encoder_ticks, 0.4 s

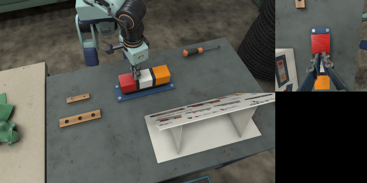R joints 31 53 70 108 -57 64 -50, 476 144 118, 0 0 -100, -93 -37 0, 8. Torso joints 375. Camera 908 127 720, -50 2 -86, 10 99 -4
2406,2654,2846,3274,1400,2773,1476,8,375

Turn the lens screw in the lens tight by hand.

2357,2569,2747,3276,1493,2700,1992,0,374
